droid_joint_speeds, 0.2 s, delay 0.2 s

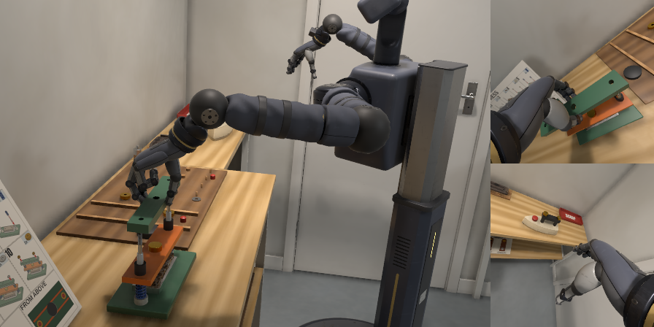R joints 90 65 -61 107 -106 88 -142, 539 -324 279, 0 0 -100, 100 1 0, 96, tips 15 -12 123, 21 106 124, 4 106 125, -13 107 122, -28 104 102. L joints 83 134 -78 87 105 -61 -18, 149 756 196, 0 0 -100, -85 -52 0, 34, tips 16 -21 124, 23 -70 126, 6 -70 125, -10 -43 56, -22 -42 51. Torso joints 673. Base. Camera -587 1397 621, 59 -74 -33, -77 -64 6

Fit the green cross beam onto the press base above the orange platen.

[0.00, 0.00, 0.00, 0.00, 0.00, 0.00, 0.00, 0.00, 0.000, 0.000, 0.000, 0.000, 0.000, 0.000, 0.000, 0.000, 0.000, 0.000, 0.000, 0.000, 0.000, 0.000, 0.000, 0.03, 0.00, -0.07, 0.01, -0.02, 0.05, -0.01, 0.80, 0.000, 0.000, 0.000, 0.000, 0.000, 0.000, 0.000, 0.000, 0.000, 0.000, 0.000, 0.000, 0.000, 0.000, 0.000, 0.000, 0.000, 0.000, 0.00]
